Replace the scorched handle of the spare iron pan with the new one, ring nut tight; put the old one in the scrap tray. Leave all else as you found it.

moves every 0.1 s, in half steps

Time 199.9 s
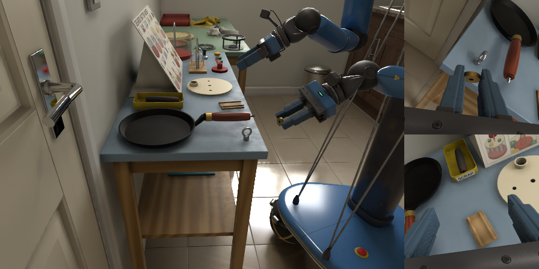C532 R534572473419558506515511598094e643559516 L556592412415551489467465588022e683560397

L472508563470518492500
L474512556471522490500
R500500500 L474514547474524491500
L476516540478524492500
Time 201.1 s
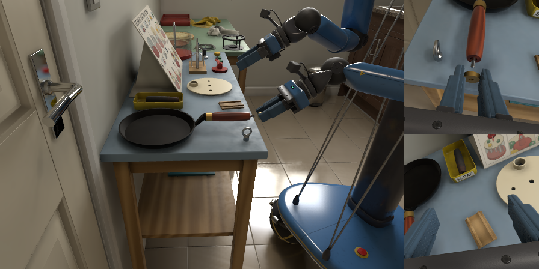C532 R534572473419558506515511598094e643559516 L546598431418557495494500600022e668562401

L483500498499500498500
L480500498
L479500499
L480498498
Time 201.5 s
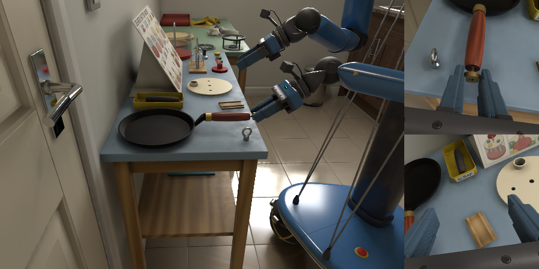C532 R534572473419558506515511598094e643559516 L542598430418557495494501600022e664562403

L483500498
L490500501
hold
hold
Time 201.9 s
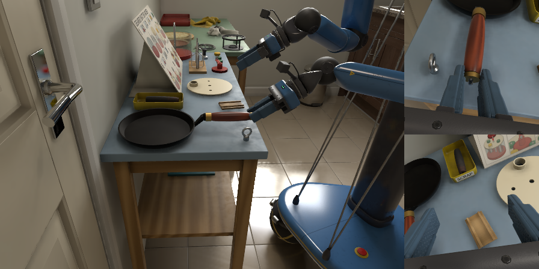C532 R534572473419558506515511598094e643559516 L540598430418557495494501600022e662562404

hold
L500500500500500500514
hold
hold
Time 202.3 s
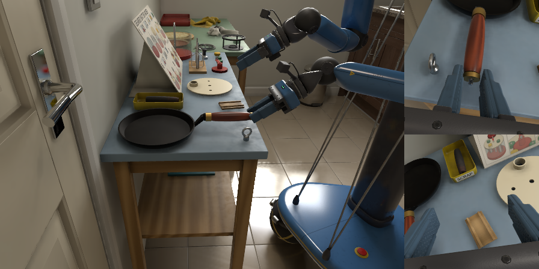C532 R534572473419558506515511598094e643559516 L540598430418557495494501600033e662562404

hold
hold
L507494499
L517486502
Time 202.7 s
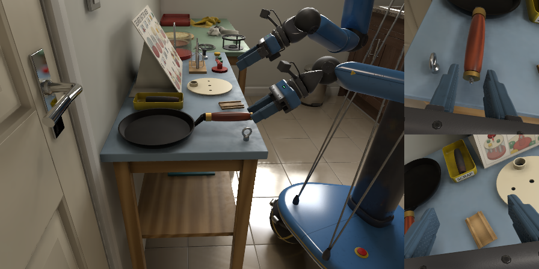C532 R534572473419558506515511598094e643559516 L541597430418557495494501600036e663562404

L528472500502500496500
L540460495502498490500
L531470487502498480500
L502488477503498472500
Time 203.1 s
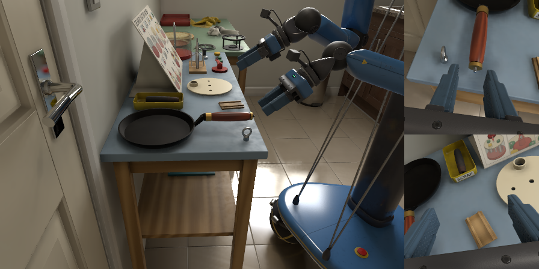C532 R534572473418558506515511598094e643559516 L547590428425566495493500600036e666562402

L481500474505496465500
L477504472505496462500
L478504471505496462500
L478502471503496463500
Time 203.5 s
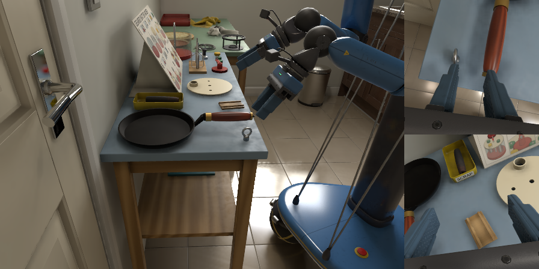C532 R534572473419558506515511598094e643559516 L542591422446584496490498599036e652561406

L481502471503496463500
L481502471505496465500
L482502476506496466500
L485504482503496469500
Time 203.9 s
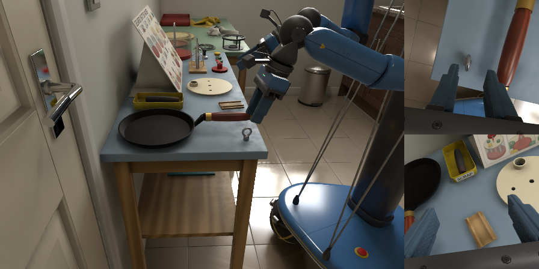C532 R534572473419558506515511598094e643559516 L538592416470595498486498599036e635557407

L488508489501498473500
L492512494502500477500
L495516497501500479500
L494518499501500479500
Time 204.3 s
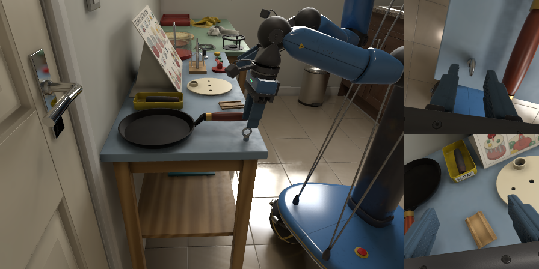C532 R534572473419558506515511598094e643559516 L537595415488599499486499599036e623552407

L493514501500500482500
L494510499501500486500
L497506500501500492500
hold
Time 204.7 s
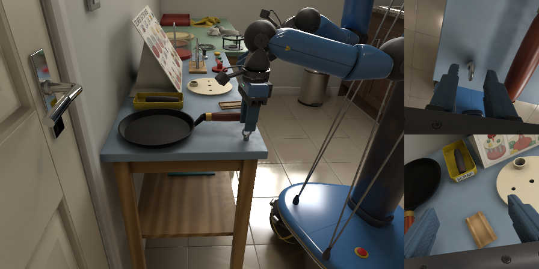C532 R534572473419558506515511598094e643559516 L536598415497600499486500599036e617548407

hold
hold
L500506500
L500516500502500499500
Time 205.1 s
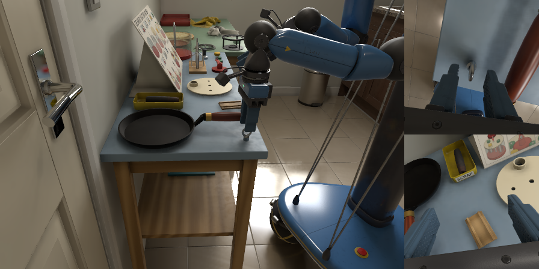C532 R534572473419558506515511598094e643559516 L536598415497600499486500599036e617548407

L502524499500500497500
L502526499500498497500
L501522502500498497500
L501516502
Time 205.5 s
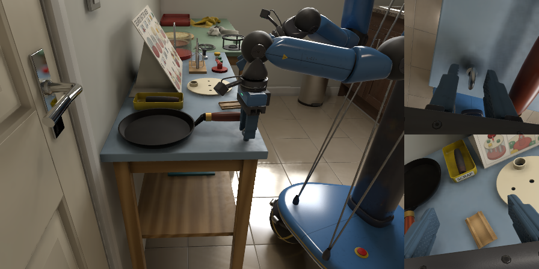C532 R534572473419558506515511598094e643559516 L536603415499600500485500599036e616547407

L501508502
hold
L500500500
L500500500502500499464
hold
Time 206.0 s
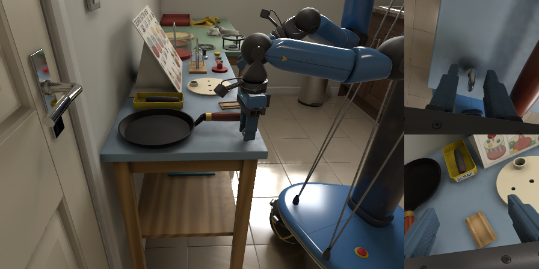C532 R534572473419558506515511598094e643559516 L536605415500600500485500599036e616547407

hold
hold
hold
hold
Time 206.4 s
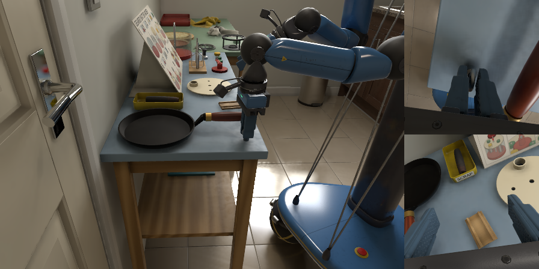C532 R534572473419558506515511598094e643559516 L536605415500600500485500599007e616547407

hold
hold
L502492499
L502480499498500501500
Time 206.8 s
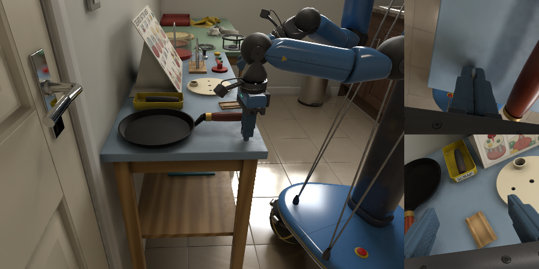C532 R534572473419558506515511598094e643559516 L536604415500600500485500599006e616547407

L503474500499502508500
L508480504498502520500
L514486504497502531500
L515490503497502537500
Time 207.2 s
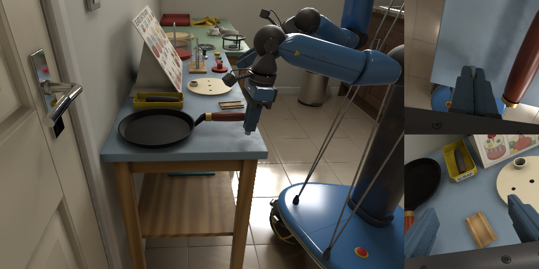C532 R534572473419558506515511598094e643559516 L538600416486599499486499599006e625552407

L515490506497502537500
L515490506497500537500
L515490506497502537500
L517490504497502537500
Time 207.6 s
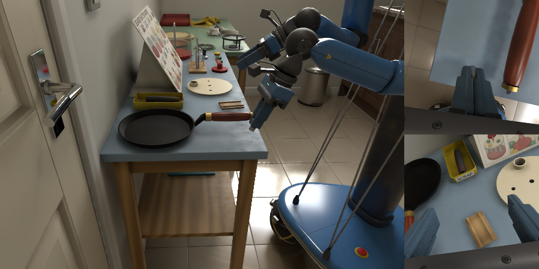C532 R534572473419558506515511598094e643559516 L541597417459591497488498599006e643559406

L517490504498502538500
L517490504498502538500
L517490504497502537500
L515490506497502537500
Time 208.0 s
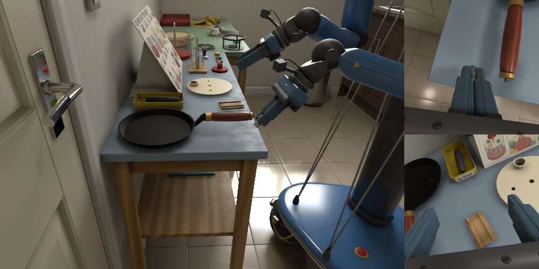C532 R534572473419558506515511598094e643559516 L544595417438578496489497599006e660562404

L515492508498500538500
L513498513497500537500
L511502517495502538500
L509506521495502538500
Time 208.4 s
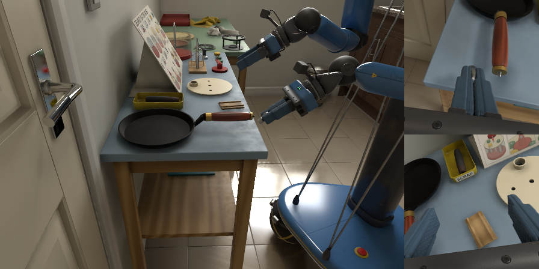C532 R534572473419558506515511598094e643559516 L548594420416554494491497600006e673562400

L508508522497500537500
L508506522497500534500
L509506521496502532500
L508506519497502531500
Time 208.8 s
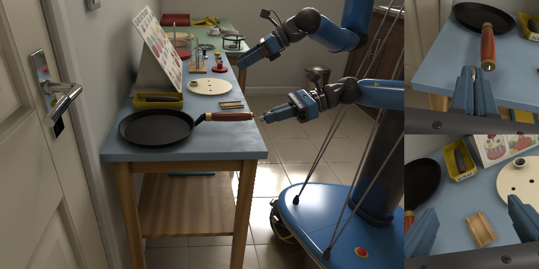C532 R534572473419558506515511598094e643559516 L549596425405531493492499600006e677561397

L508506519497500531500
L508504519496500529500
L508502519497500531500
L507502518498502525500
